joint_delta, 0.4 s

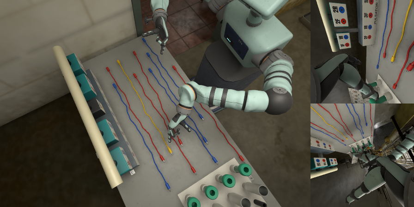R joints 135 76 -102 106 13 15 -20, 608 -51 361, 83 53 17, -42 80 -42, 61, tips 13 -11 103, 13 89 104, 5 37 63. L joints 132 61 -115 91 92 -96 75, 661 308 181, -2 72 -70, -100 -3 0, 61, tips 13 11 103, 13 -89 104, 5 -37 63. Torso joints 127. Base. Camera 793 365 912, -13 -31 -94, -90 44 -2

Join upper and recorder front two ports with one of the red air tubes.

R468470455471840064867500t500500500i501500500m500500500 L500500500500500499500499t500500500i500500500m500500500
